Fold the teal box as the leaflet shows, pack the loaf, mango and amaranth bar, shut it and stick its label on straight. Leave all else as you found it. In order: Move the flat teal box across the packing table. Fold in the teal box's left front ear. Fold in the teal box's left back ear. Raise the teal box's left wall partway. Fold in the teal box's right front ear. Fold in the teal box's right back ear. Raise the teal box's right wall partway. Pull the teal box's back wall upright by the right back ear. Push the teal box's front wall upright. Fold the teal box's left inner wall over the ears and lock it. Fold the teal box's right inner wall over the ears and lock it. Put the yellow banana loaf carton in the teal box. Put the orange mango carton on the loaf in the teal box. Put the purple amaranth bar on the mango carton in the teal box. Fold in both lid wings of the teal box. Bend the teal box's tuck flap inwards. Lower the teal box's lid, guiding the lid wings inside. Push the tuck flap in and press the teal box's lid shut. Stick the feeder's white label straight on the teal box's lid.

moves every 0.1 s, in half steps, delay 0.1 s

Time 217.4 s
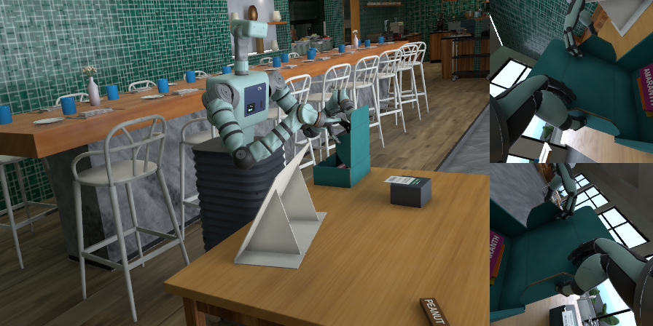C516 R586615716549586489581459542048t511509604i518569605m503570605e485622701 L610615755532587462501540592028t512481604i518441604m504438604e570629843

R484488475495472497500 L514488525499528494500t500514501i500489501m500492501
L505492511500514498500t501509500
R498494500500496500500 L499494504t501506500
Rt500501500 L499496502
Rt500502500
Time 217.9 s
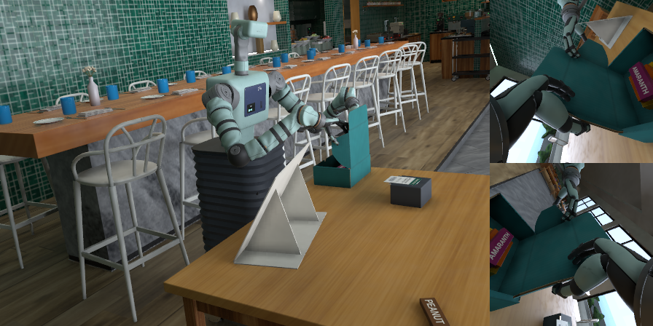C516 R584614712552585495572459556052t514505604i518570605m503570605e480617694 L613613759528585456518540590053t512496604i518430605m504430605e575625850

Lt501500500
R498496500t500503500 L499496502t501498500
R495484495498488499500 L502484508500512498500
R491468488497474497500t500503500 L508470515499526496500t501497500
R490454486497468497500 L511456518499532496500t500497500
R493444489498470499500t499502500i500498500m500499500 L510446516498532499500
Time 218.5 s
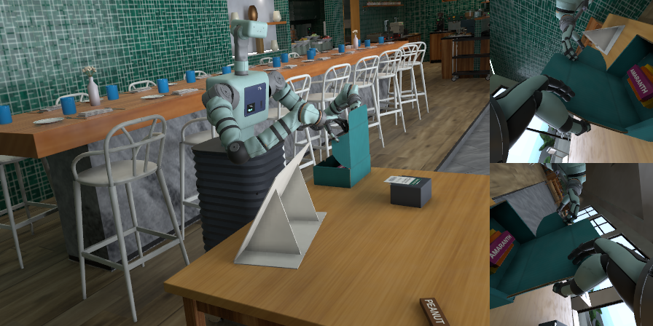C516 R583609710553585500564459565050t513508604i518570605m503570605e481614691 L614610761524585453530540587052t513494604i518430605m504430605e579622851

R497444495500482500500t499506500i500495500m500495500 L510450514500526502500
R500450502505496503500i500495500 L510460516504516507500
R504456509508510506500t500505500i500495500m500495500 L509472518505506513500
R506462515509524510500t500501500i500499500m500500501 L509484520508500517500
R508468517509530512500t500505500i500496500m500499500 L510490522509496518500
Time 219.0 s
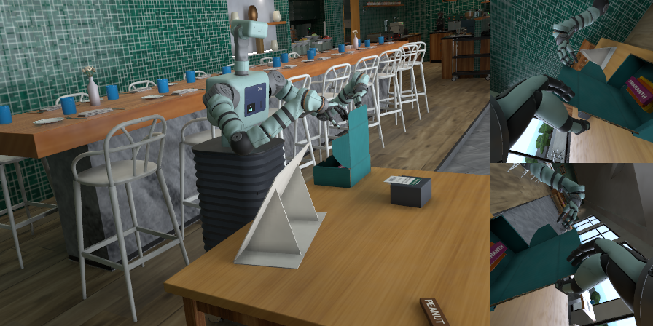C516 R584597710551586506562459567038t513514604i518565605m503565605e485603686 L617600765510587452541541582051t513493604i518430605m504430605e588611853

R508468517511532512500t500499500i500499500e520480497 L510492524511492518500
R508468517511534512500t500504500i500497500m500498500 L510494522511492520500
R510470516511534512500t500499500i500500501m500498500 L510494522511492520500
R510468516511534510500t500501500i500500501 L510494522511492518500e510484506
R508468517509534510500t500499500i500501500 L510492522509492518500
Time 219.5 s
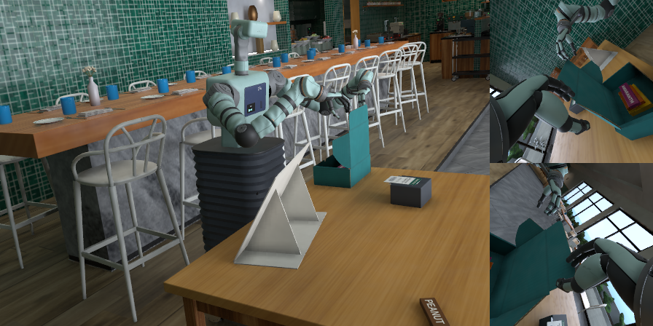C516 R586589714541591500583462540035t513516604i518563606m503564605e490596684 L620599771496592461528539588050t513493604i518430605m504430605e592605857

R509468518511534512500i500500499 L511492520509494520500
R511470518511534512500 L511494518511494520500
R513474519511532512500 L514496513511492520500
R517476520511532512500 L516496504512490522500
R522480521511534512500 L517498496512490524500
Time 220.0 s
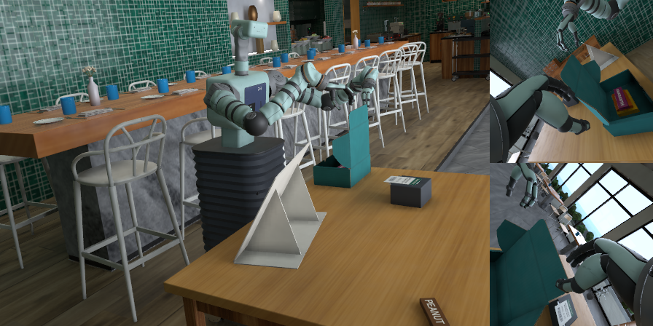C516 R590582719530595498595470508035t513515604i518563605m503563605e499586684 L623598776480593469514534593050t513493604i518430605m504430605e594600859

R525486525511534512500 L519500487514490525500
R529490528511534512500 L523500478514490525500
R534494529511534512500 L526500471515490527500
R536496530511532510500 L525502467515490527500
R535496533511532510500 L526504465515488527500
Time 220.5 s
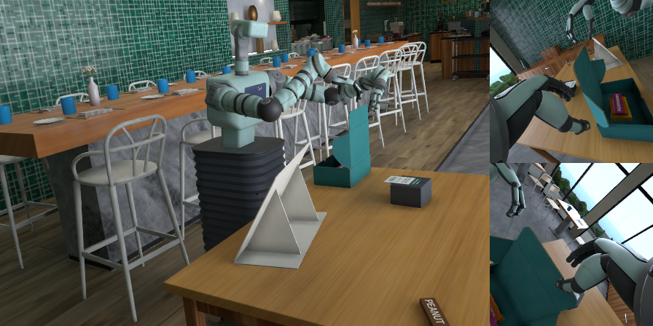C516 R598580727518598500595483475035t513515604i518563605m503563605e513575692 L629599771459589479498523597050t513493604i518430605m504430605e598591851

R534498531509532510500 L524502465515488527500
R532500529509532510500 L523502470514490525500
R525514525508524508500 L519502475511492518500
R518530516505516505500 L508500484507494511500
R511544510502508501500 L502498491503496505500
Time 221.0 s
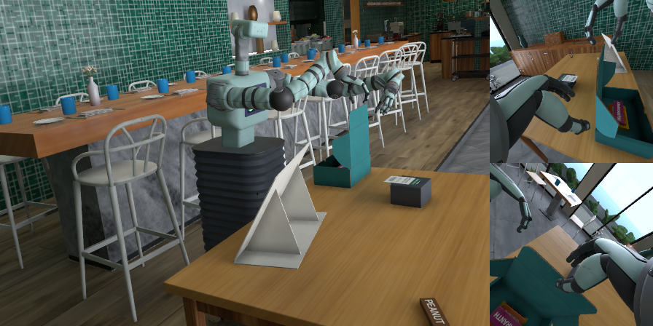C516 R607583734509600505586495449035t513515604i518563605m503563605e525568704 L636600763441579484486509599050t513493604i518430605m504430605e600581834

R503554505 L497496497502498501500
R499538502
R498512500
hold
hold
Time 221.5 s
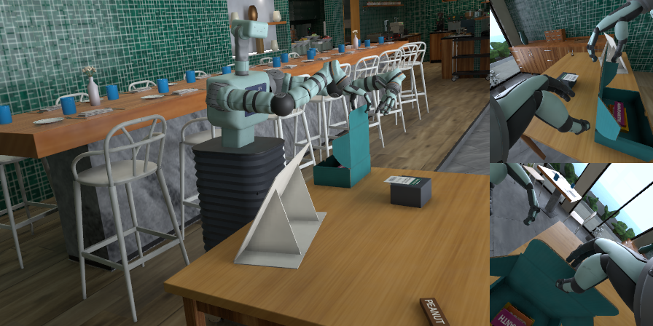C516 R609592735508600505585495447035t513515604i518563605m503563605e526574706 L636600762440578485485507599050t513493604i518430605m504430605e600579831

hold
hold
R495496497 L494496499
R493496498 L492496500
L492496500
R496496499
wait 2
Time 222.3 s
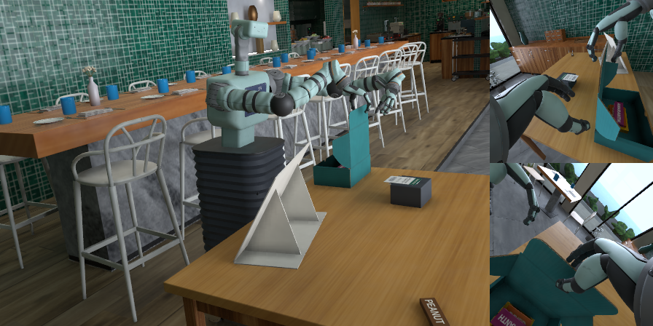C516 R609592735508600505585495447035t513515604i518563605m503563605e526574705 L636600762440578485485507599050t513493604i518430605m504430605e600579831

R492496494500504498500t500503500i500498500m500497500
R487496491500508498500t500505500i500497500m500499500
R490498492500506498500t500502500i500499500m500498500
Rt500504500i500496500m500495500
Rt500504500i500496500 L494496501
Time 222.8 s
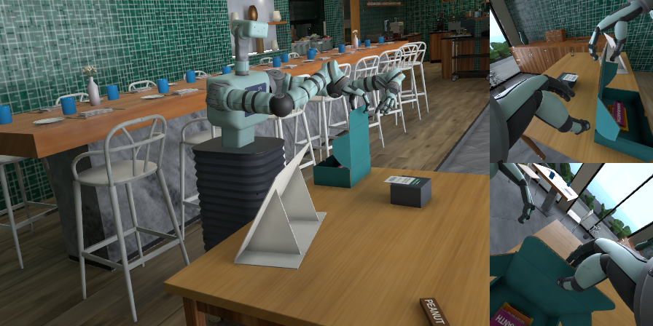C516 R607592734510599504583494444030t513518604i518561605m503561605e525574704 L636600762440578485485507599050t513493604i518430605m504430605e600579831

Ri500496500m500495500
Rt500504500i500496500m500495500
Rt500504500i500496500m500495500
Rt500504500i500496500m500495500
Rt500504500i500496500m500495500
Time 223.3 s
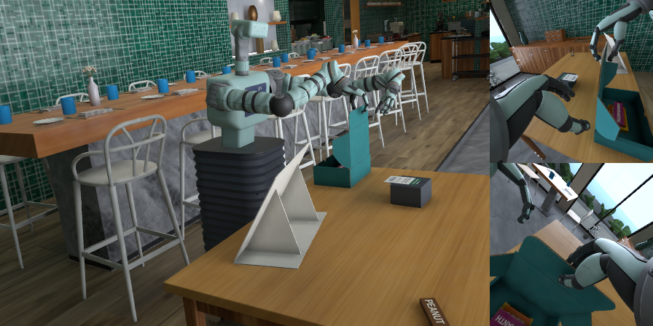C516 R608592734510599504583494444017t513524605i518555605m503553605e525574704 L636600762440578485485507599050t513493604i518430605m504430605e600579832

Rt500504500i500496500m500495500
Rt500504500i500496500m500495500
Rt500505500i500496500m500495500
Rt500505500i500495500m500495500
Rt500505500i500495500m500495500
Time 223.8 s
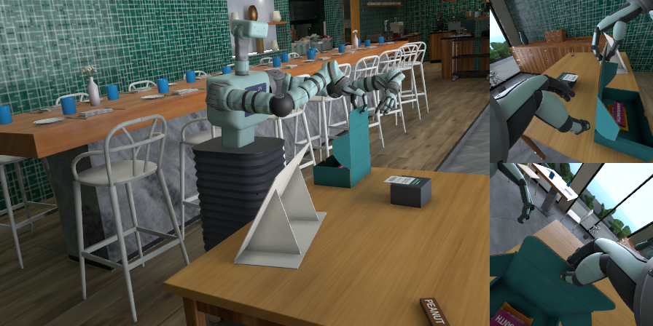C516 R608592734510599504583494444005t513530605i518549605m503546605e525574704 L636600762440578485485507599050t513493604i518430605m504430605e600579832

Rt500505500i500495500m500499500
Rt500502499i500496500m500498499
Rt501510496i499495497m500495497
Rt502518492i499491495m501492496
R496496501498500499500t502522490i499489494m501491496
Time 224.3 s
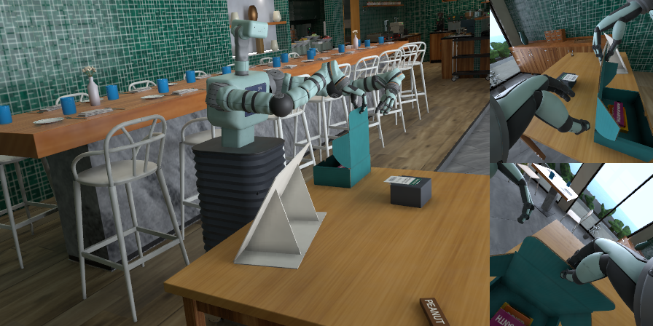C516 R608592734510599504583494444000t513532605i517544605m503544606e525574704 L636600762440578485485507599050t513493604i518430605m504430605e600579832

R489496505491500488500
R482498509484500475500m500491495e487528489
R476500512480500470500t502520491
R477500514480500470500
R478500512480500470500
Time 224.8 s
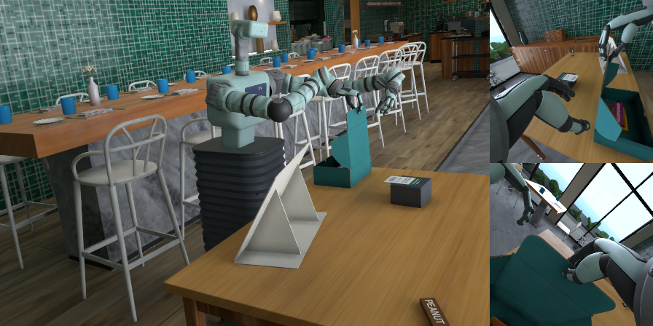C516 R605593735528596492580472446000t513534604i518544605m502544606e522578702 L636600762440578485485508599050t513493604i518430605m504430605e600580832

R478504512480500470500
R479504514481502472500
R479506514481502472500
R479510514480500470500e488520495
R477512514480500470500t502518492i499487494m502490495e489518497
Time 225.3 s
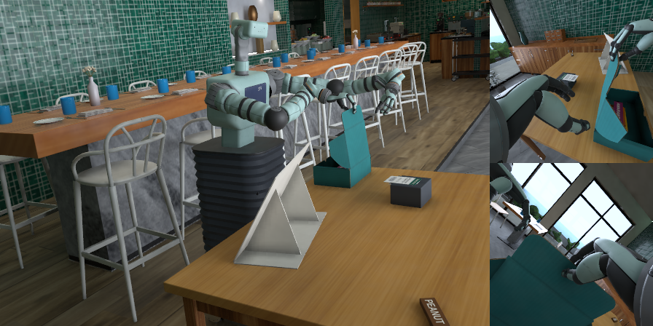C516 R600593738553581475567442454000t513535604i518545605m502544606e518586700 L636600762440578485485507599050t513493604i518430605m504430605e600579832

R477516514481500472500
R477520514479500472500
R479524514478500470500
R482528511480500470500
R485536508481500472500e496520507
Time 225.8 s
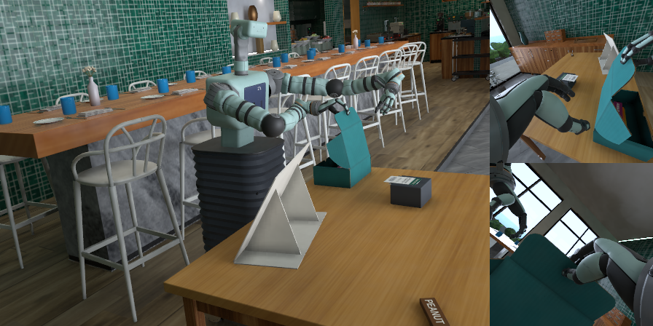C516 R594596742573556462547417468000t513536603i518546605m503545606e515593700 L635600762440578485485508599050t513493604i518430605m504430605e600579831

R491542506479500472500t501515493i498484493m501488493
R496546501479500472500
R500548498481502472500
R504544499481502472500t501517493i495487494
R505542497479500472500t502520492i495490495m502490495e503522522
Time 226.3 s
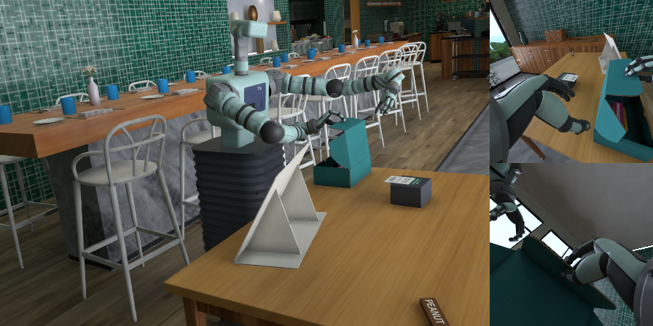C516 R592605743585526454521403485000t513533604i522542604m502543605e514600703 L636600762440578485485507599050t513493604i518430605m504430605e600579831

R507540494479500472500e506520525
R509536494484500475500
R503512495497500495500
R498484499511500518500
R496472501519500528500m503487493
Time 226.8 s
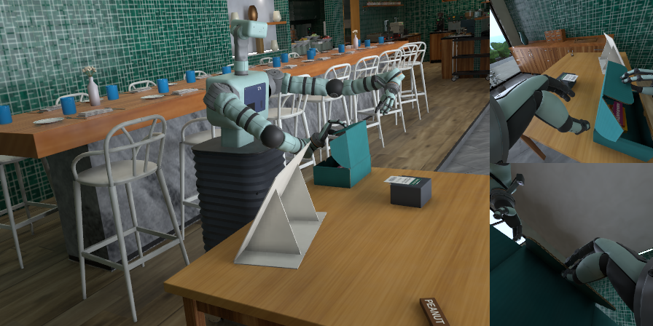C516 R593610743588505452504400497000t512533604i519544605m501546606e514605708 L636600762440578485485508599050t513493604i518430605m504430605e600579831

R496470501519500528500
R500472498519502528500e502476483
R501472498519502528500e505474486
R501472498519500526500
R501474498516500523500t502516493i498492496m502491495
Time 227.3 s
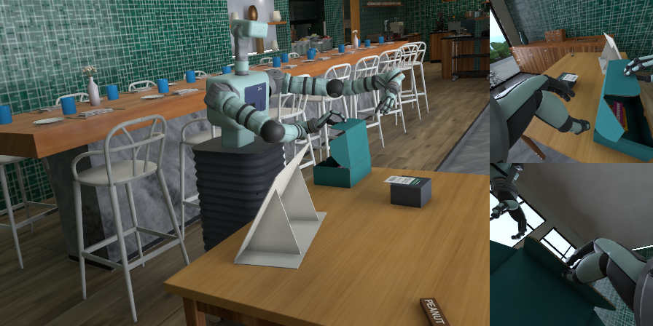C516 R593604743582535455529406480000t513533604i519543604m502544605e514599703 L636600762440578485485508599050t513493604i518430605m504430605e600579831

R500482498510500514500t501505498i499497499m501497499
R498492499503500505500t500499500i500501500m500501500
Rt500499500i501502500m500502500
Rt500499500i501502500m500502500
Rt500498500i501502500m500503500
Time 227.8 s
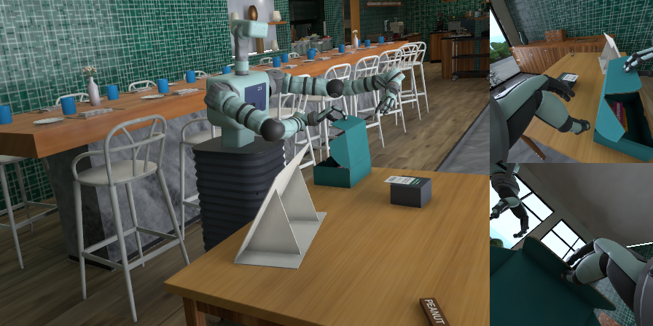C516 R593602743579545458538411475002t512531605i519545605m501546605e514597701 L636600762440578485485507599050t513493604i518430605m504430605e600579831

Rt500495500i500506500m500507500
Rt500489500i501513500m500513499
Rt500491500i500515500m501510500
Ri498512500
Ri498503500m501501500
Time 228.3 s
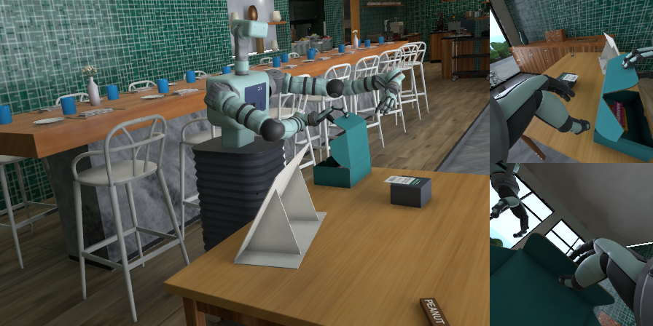C516 R593602743579545458538411475024t512522605i519559605m502558605e514597701 L636600762440578485485507599050t513493604i518430605m504430605e600579831

Ri499497501m501500500
R496494501502500501500t500497500i500499501m501502500
R487484505509500512500t500495500i500502500m501505500
R478476510516500525500
R474472511520500530500e499504502
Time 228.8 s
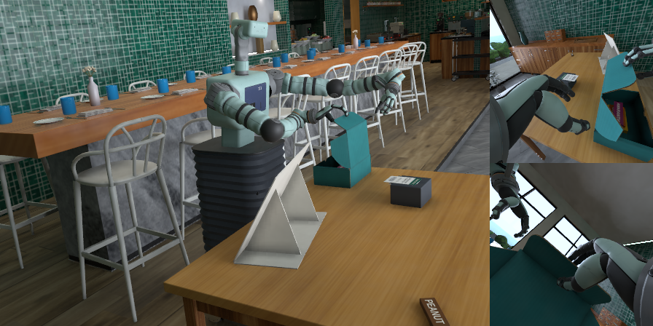C516 R592600744575552460543415470031t512518604i518561605m503562605e514597701 L636600762440578485485507599050t513493604i518430605m504430605e600579831

R473472507520498530500t500498500i500502500e498502500
R473476492519492526500t501493500i500507500m500506500e487492481
R474484478518484522500t501492500i500508500m500507500
R473490459515478519500i500506500
R473494449514472517500
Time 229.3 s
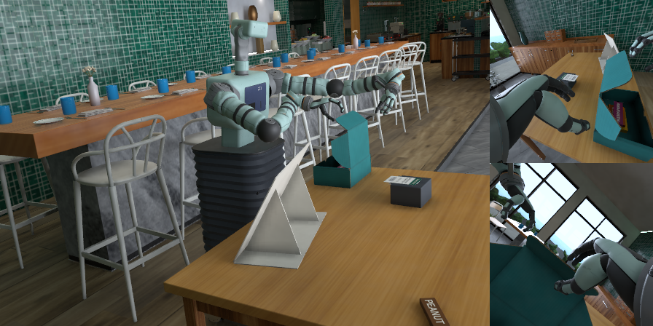C516 R585596742561576478566435462046t513510605i518569605m504569605e510596697 L636600762440578485485508599050t513493604i518430605m504430605e600579831

R472494445516470515500
R474494445516470517500
R474496447514470517500e408434444
R477496448514470517500e411440458
R479496448516470517500e419444471
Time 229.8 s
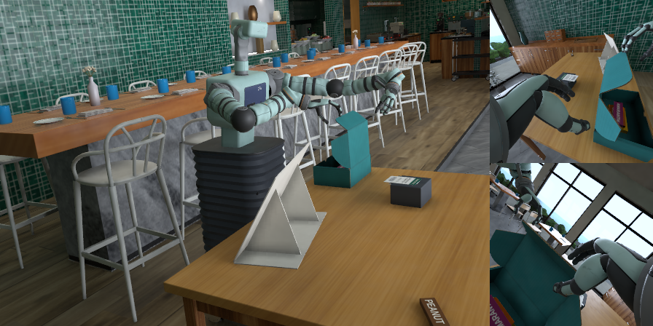C516 R578596728551586504584451476050t513508604i518570605m504570605e488580678 L636600762440578485485507599050t513493604i518430605m504430605e600579831

R483498447516470517500e429444480
R490500449516470517500
R498500449516470517500
R508504449516470517500
R518504448516472515500
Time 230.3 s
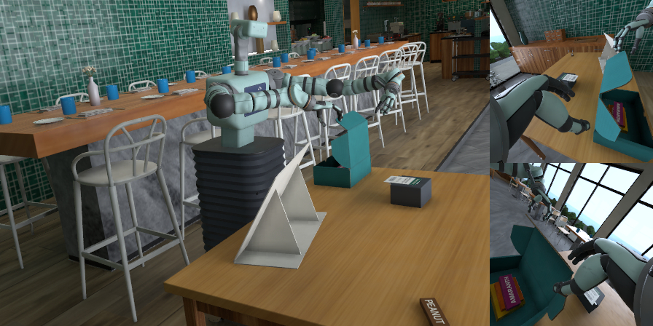C516 R575597714532590529595468495050t513508605i518570605m504570605e471564673 L635600762440578485485507599050t513493604i518430605m504430605e600579831

R526506448516472515500
R529508452516470515500
R528508454516468515500
R528508454516470515500
R530508454514470515500e599534535
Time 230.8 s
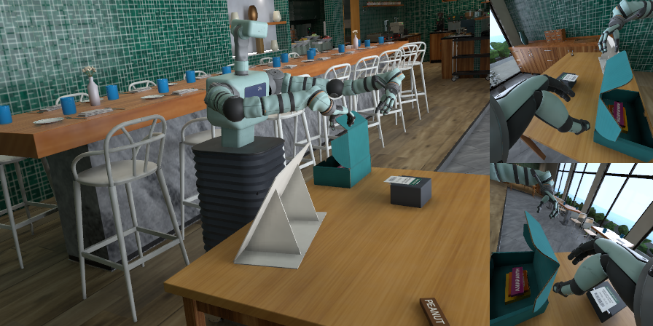C516 R582599700507587549597482518050t513508604i518570605m504570605e482569675 L636600762440578485485507599050t513493604i518430605m504430605e600579831

R528508456514472515500e611528549
R517506475509484510500e577514539
hold
hold
hold
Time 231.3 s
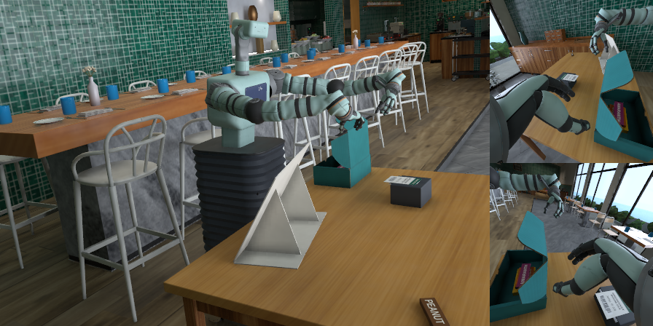C516 R587601692492582556594488533050t513508604i518570605m504570605e501574683 L636600762440578485485507599050t513493604i518430605m504430605e600579832

hold
hold
R500498502
hold
R499498502
